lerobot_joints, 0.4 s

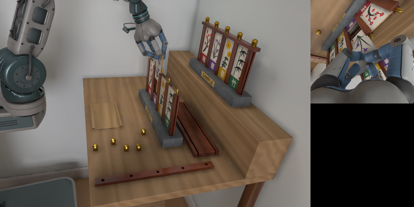R joints 62 -86 16 89 20 50 11, 619 -21 270, 44 -4 -89, 89 -8 45, 0, tips 0 1 151, 21 0 125, 0 19 162, -21 0 125. Torso joints 586. Base. Camera 250 -878 595, 35 79 -50, 93 -36 9
{"j1.pos": 61.8, "j2.pos": -86.0, "j3.pos": 16.0, "j4.pos": 88.6, "j5.pos": 20.0, "j6.pos": 50.2, "j7.pos": 11.2, "grip.pos": 0, "thumb_x.pos": 0.0, "thumb_y.pos": 1.5, "thumb_z.pos": 151.1, "index_x.pos": 21.3, "index_y.pos": 0.0, "index_z.pos": 124.9, "middle_x.pos": 0.0, "middle_y.pos": 18.5, "middle_z.pos": 161.5, "ring_x.pos": -20.9, "ring_y.pos": 0.0, "ring_z.pos": 124.8, "t1.pos": 586.0, "forward.pos": 0.0, "left.pos": 0.0, "turn_left.pos": 0.0}

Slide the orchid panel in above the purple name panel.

{"j1.pos": 64.5, "j2.pos": -87.9, "j3.pos": 20.6, "j4.pos": 96.1, "j5.pos": 15.7, "j6.pos": 38.4, "j7.pos": 16.1, "grip.pos": 0, "thumb_x.pos": 0.0, "thumb_y.pos": 5.0, "thumb_z.pos": 148.7, "index_x.pos": 21.5, "index_y.pos": 0.0, "index_z.pos": 125.0, "middle_x.pos": 0.0, "middle_y.pos": 10.4, "middle_z.pos": 158.4, "ring_x.pos": -20.8, "ring_y.pos": 0.0, "ring_z.pos": 124.9, "t1.pos": 586.0, "forward.pos": 0.0, "left.pos": 0.0, "turn_left.pos": 0.0}
